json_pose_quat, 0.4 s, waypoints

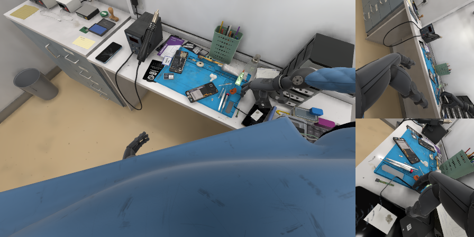R 367 -454 781, -8 -5 -100, 85 52 -9, 59, tips 17 11 123, 27 85 124, 6 87 125, -13 40 62. L 266 68 787, 24 -97 8, -91 -19 37, 96, tips 17 13 122, 29 -106 124, 6 -107 125, -18 -107 121. Head -15 66. Camera 103 -17 1370, 39 -10 -91, -26 -97 0
{"right": {"position": [0.367, -0.454, 0.781], "rotation": [0.022, -0.489, -0.871, 0.040], "gripper": 0.059, "thumb": [0.017, 0.011, 0.123], "index": [0.027, 0.085, 0.124], "middle": [0.006, 0.087, 0.125], "ring": [-0.013, 0.040, 0.062]}, "left": {"position": [0.266, 0.068, 0.787], "rotation": [0.555, 0.604, -0.311, 0.481], "gripper": 0.096, "thumb": [0.017, 0.013, 0.122], "index": [0.029, -0.106, 0.124], "middle": [0.006, -0.107, 0.125], "ring": [-0.018, -0.107, 0.121]}, "head": [-0.262, 1.154]}

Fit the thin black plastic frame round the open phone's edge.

{"right": {"position": [0.368, -0.454, 0.801], "rotation": [0.017, -0.489, -0.871, 0.036], "gripper": 0.044, "thumb": [0.017, 0.020, 0.123], "index": [0.027, 0.083, 0.125], "middle": [0.006, 0.083, 0.124], "ring": [-0.013, 0.042, 0.059]}, "left": {"position": [0.266, 0.069, 0.787], "rotation": [0.555, 0.603, -0.311, 0.481]}, "head": [-0.264, 1.153]}
